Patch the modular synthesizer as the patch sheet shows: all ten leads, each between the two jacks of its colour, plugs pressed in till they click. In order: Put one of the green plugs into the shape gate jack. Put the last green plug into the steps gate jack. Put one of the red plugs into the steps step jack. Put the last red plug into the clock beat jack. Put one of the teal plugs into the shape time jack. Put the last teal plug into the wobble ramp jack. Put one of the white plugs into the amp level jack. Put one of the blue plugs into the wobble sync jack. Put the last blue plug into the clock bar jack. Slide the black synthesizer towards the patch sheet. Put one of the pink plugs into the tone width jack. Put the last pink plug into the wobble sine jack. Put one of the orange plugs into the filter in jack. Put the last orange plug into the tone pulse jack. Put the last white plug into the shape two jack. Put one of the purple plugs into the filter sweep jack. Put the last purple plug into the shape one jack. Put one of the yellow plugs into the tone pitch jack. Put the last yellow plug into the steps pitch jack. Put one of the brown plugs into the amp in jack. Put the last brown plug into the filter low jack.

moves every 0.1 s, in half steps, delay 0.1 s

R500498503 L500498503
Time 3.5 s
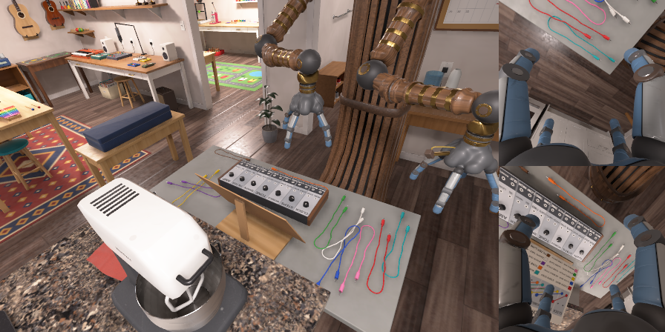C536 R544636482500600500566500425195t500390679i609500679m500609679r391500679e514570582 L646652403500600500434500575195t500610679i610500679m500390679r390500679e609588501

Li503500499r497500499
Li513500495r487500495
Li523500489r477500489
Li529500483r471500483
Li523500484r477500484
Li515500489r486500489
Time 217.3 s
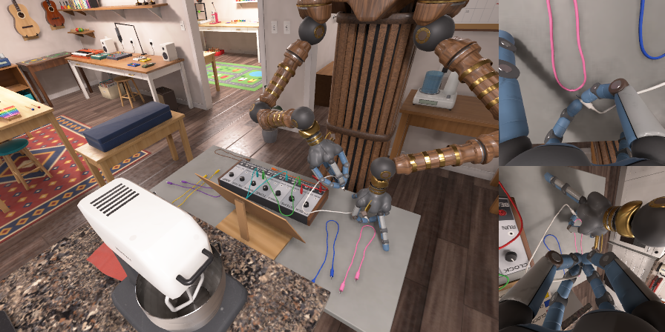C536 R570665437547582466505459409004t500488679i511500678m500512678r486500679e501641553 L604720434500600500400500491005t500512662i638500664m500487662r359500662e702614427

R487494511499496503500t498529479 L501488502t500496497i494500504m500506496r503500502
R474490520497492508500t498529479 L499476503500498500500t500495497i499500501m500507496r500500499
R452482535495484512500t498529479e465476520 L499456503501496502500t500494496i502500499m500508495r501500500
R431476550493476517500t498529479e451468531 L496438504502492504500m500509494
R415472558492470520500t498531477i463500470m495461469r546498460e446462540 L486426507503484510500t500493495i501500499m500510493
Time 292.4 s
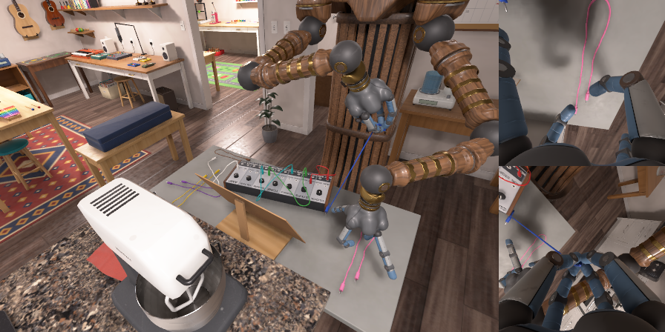C536 R599606440555582514573460445004t500486680i511499678m498510678r487497679e496578506 L577694390500600501594500534043t500531663i645500658m500469663r354500658e677617423

R523484506e513498489 L509490496
R516514505e510508493 L509492496
R504528504t500528481i464500472m503463471r536502472 L509492496
R494534501t500524484i469500477m503467476r532502477 L509492496
R481544498 L511492495
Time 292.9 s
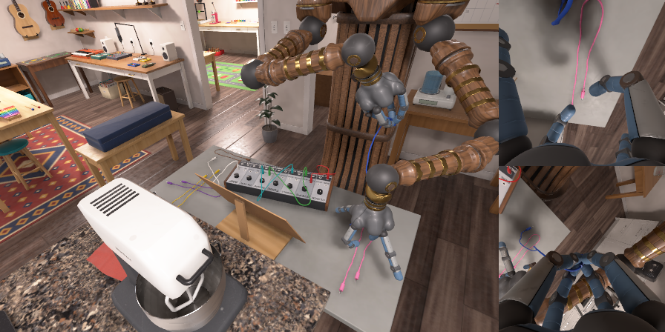C536 R605607441555582514573460445004t500487679i511501679m498511679r487498679e497580505 L580692388500600500594500534043t500531663i645500658m500469663r354500658e679616422

R472554498i468499477m502467476 L511492495
R462568495e488536521 L511492495
R452578493e486536525 L511490495
R444580490e486538527 L509492496
R439580490 L509492496
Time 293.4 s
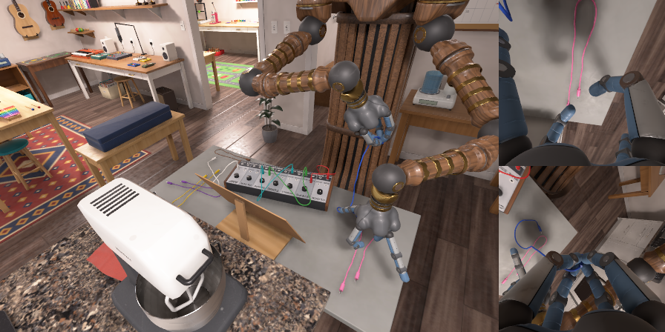C536 R595625439556582514573459445005t500487679i512501679m498512679r487498679e494590512 L583690386500600500594500534043t500531663i645500658m500469663r354500658e681615422

R440574492t500527482i464499473m502463472r536502473 L511492495
R442568491t500530479i461499468m502459467r539502468 L513492496e504490494
R449558492t500532476i458499463m502456462r542502464 L511490495
R452552493e495514513 L511490495
R457544494i458499464m502456463 L511492495
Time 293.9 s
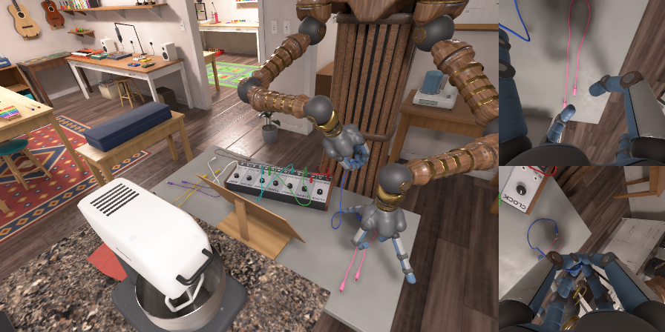C536 R579644435556582514573459445004t500488679i511501678m497511679r487498679e491599518 L586689384500600500594500534043t500531663i645500658m500469663r354500658e684613421

R462536495t500529480i461499469m502460468r539502469 L511492495
R470532497i462499470r538502470 L511492495
R474526497t500524485i469499477m503467476r532502477 L511492495
R481518498 L509492496
R487514500 L510492497
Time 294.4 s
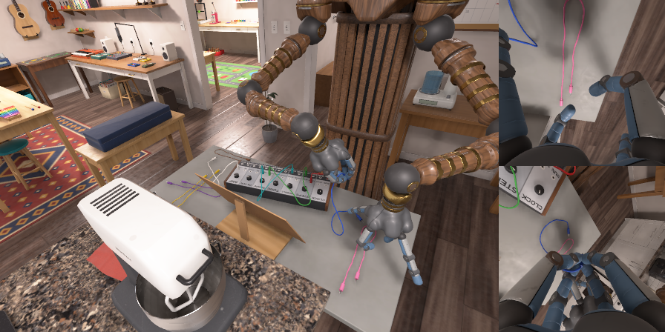C536 R570654433556582514573459445005t500487679i511501679m498512679r487498679e491602520 L589687382500600500594500534043t500531663i645500658m500469663r354500658e686612421

R492508502 L506494499
R495502503 L504496500
hold
hold
R501498502
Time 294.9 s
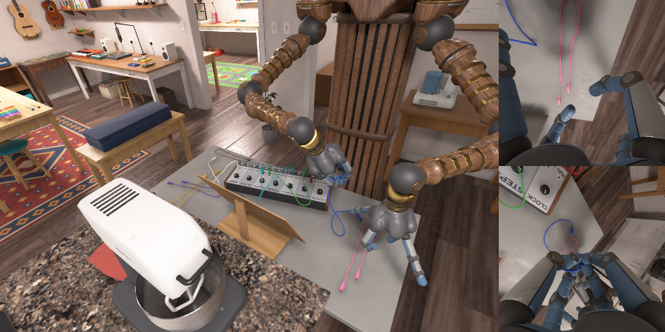C536 R568656433556582514573460445005t500487680i512501679m498512679r487498679e491603521 L590687381500600501594500534043t500531663i645500658m500469663r354500658e687612422

hold
R500500504 L500498504
R498500510 L501498515
R498502519 L503502534
R499506534e487508520 L508506561500504500500
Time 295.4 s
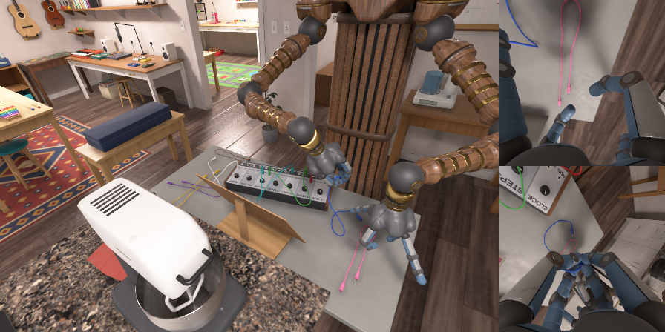C536 R568656434556582514573460445005t500487680i512501679m498512679r487498679e490603522 L591687384500600500594500534043t500531663i645500658m500469663r354500658e688613423

R497510548e480512532 L511508586499506498500
R496512555 L514510600497506499500
R495516558 L517514610500506500500e529528528
R495516558 L518516612502506499500e527526527
R496516560 L515518611502506499500e520528528
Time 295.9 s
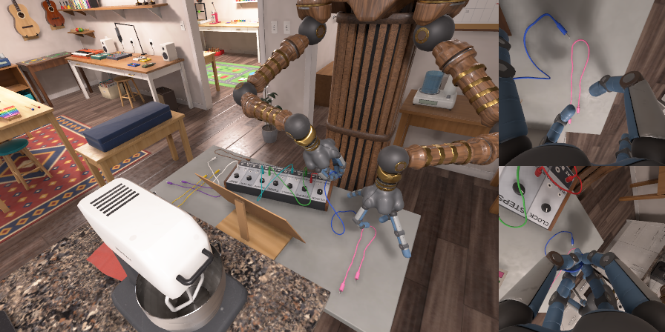C536 R567661448556582513573459445005t500487680i512501679m498512679r487498679e484608534 L595691411500600499596501528043t500531663i645500658m500469663r354500658e698621430

R496516560 L514524609502506499500e516532528
R495516558 L516530604502504499500e514530529
R494514555t500526483i466500475m502464473r533502475 L512544583502504499500
R496512551 L508556556502504499500
R498510537t500524484i468500477m502466475r532502477 L503552530
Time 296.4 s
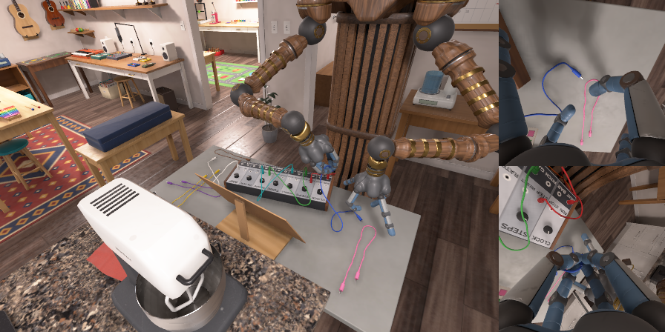C536 R566665464556582513573459445005t500487680i511501679m498512679r487498679e480614547 L598702435500600499597501524043t500531663i645500658m500469663r354500658e703629439

R499506521 L500536509
R498502510 L501518502
L501504502
hold
hold
L499522503t500494500m500505500
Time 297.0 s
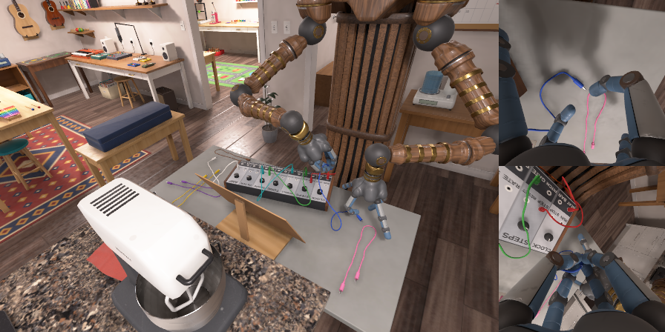C536 R566666466556582514573460445005t500487679i512501679m498512679r487498679e480615549 L598707436500600500597500524043t500531663i645500658m500469663r354500658e702631440

L499546503500498500500
L499554503t500494500m500505500
L501548502t500495500m500505500
L502534504498498501500t500495500m500505500
L501516502t500495500m500505500
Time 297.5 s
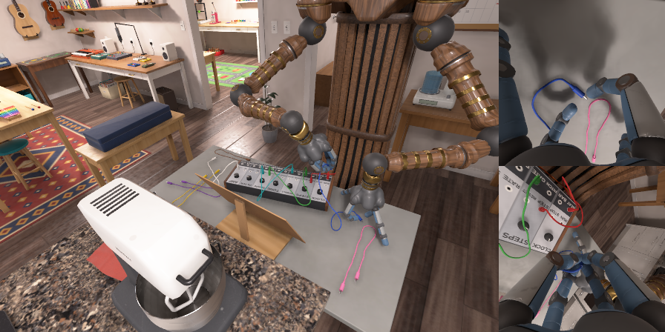C536 R566666466556582514573460445005t500487679i512501679m498512679r487498679e480615549 L598719436500600500597500525029t500524663i645500658m500475663r354500658e701635443

R502498504 L499504503500500500500t500495500m500505500
Lt500495500m500505500
L500500500t500495500m500505500
Lt500495500m500505500
L501498502t500495500m500505500
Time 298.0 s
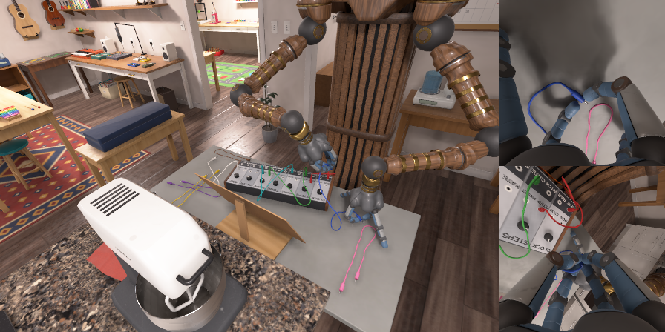C536 R566666466556582514573460445005t500487679i512501679m498512679r487498679e480615549 L598720436500600500597500526014t500516663i645500658m500482663r354500658e701635444

Lt500495500m500505500
Lt500495500m500505500
Lt500499499m500501499
Lt500498497i498500502m500504496r501500501
Lt500497496i494500505m500507494r505500504
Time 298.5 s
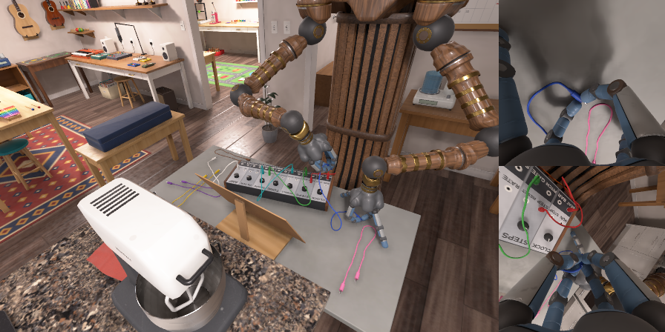C536 R566666466556582514573460445005t500487679i512501679m498512679r487498679e480615549 L598720436500600500597500526006t500511664i645500658m500485664r354500658e701635444

Lt500496496i492500506r509500508
Lt500498498i492500506m500504497
R494494505496498502500 L499492503t500497498i493500505m500505497r506500505
R487486509493492504500 L499478503m500506496r502500501
R471470519487484506500e479470508 L501456506502496504500t500496497m500507495r498500499
